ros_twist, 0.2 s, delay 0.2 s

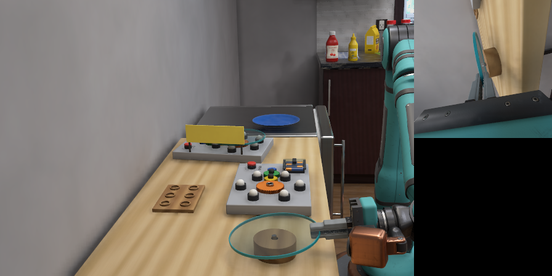R 236 600 914, 98 17 -11, -10 -2 -99, 5. Camera 142 1534 1392, 31 -91 -28, -95 -31 -6

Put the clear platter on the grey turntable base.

twist: {linear: {x: 0.006, y: -0.018, z: 0.053}, angular: {x: 0.00, y: 0.00, z: -0.02}}
gripper: {position: 0.000}
